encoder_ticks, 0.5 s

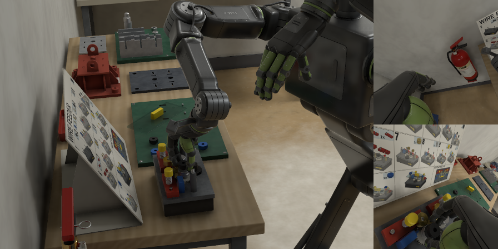R joints 104 7 -115 88 -87 102 -21, 468 -82 969, -1 0 -100, 11 -99 -1, 30, tips 15 24 124, 24 69 126, 7 69 125, -10 40 66, -21 39 59. L joints 128 54 -80 113 95 -100 60, 403 212 1278, 0 0 -100, -100 0 0, 96, tips 15 12 123, 21 -106 124, 4 -106 125, -13 -107 122, -28 -104 102. Torso joints 447. Base. Camera 1109 1028 1766, -45 -76 -47, -85 53 -4
3227,2129,736,3048,1057,3209,1814,30,15,24,124,24,69,126,7,69,125,-10,40,66,-21,39,59,3506,2659,1143,3332,3130,907,2728,96,15,12,123,21,-106,124,4,-106,125,-13,-107,122,-28,-104,102,447,0,0,2048

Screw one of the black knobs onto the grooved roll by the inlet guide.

3302,2294,676,3361,708,2921,1349,30,15,25,124,24,69,125,7,70,125,-10,40,66,-21,39,59,3506,2659,1143,3332,3130,907,2727,96,15,12,123,21,-106,124,4,-106,125,-13,-107,122,-28,-104,102,447,0,0,2048
